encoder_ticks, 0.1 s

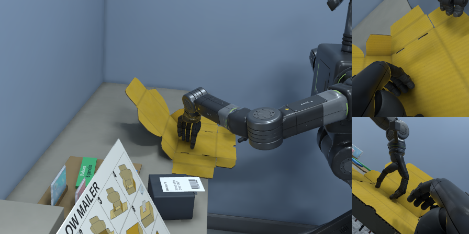R joints -20 28 -34 135 -55 -27 61, 344 -74 851, 72 25 -64, 61 22 77, 63, tips 15 8 124, 21 85 126, 4 86 126, -12 86 122, -27 87 110. L joints 77 28 -82 82 94 -57 -35, 510 26 839, 0 3 -100, -14 99 3, 46, tips 15 -16 124, 21 -77 126, 4 -78 126, -12 -78 122, -28 -80 109. Torso joints 263. Base. Camera 514 1469 1502, 4 -93 -37, -99 -8 8
1823,2362,1661,3585,1420,1736,2741,63,15,8,124,21,85,126,4,86,126,-12,86,122,-27,87,110,2919,2362,1113,2977,3120,1401,1649,46,15,-16,124,21,-77,126,4,-78,126,-12,-78,122,-28,-80,109,263,0,0,2048

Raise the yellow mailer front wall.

1817,2284,1663,3515,1349,1778,2766,63,15,7,124,21,86,126,4,86,126,-12,86,122,-28,91,108,2916,2358,1102,2972,3110,1396,1652,48,15,-16,125,22,-79,126,3,-78,126,-12,-78,122,-28,-80,109,262,0,0,2048
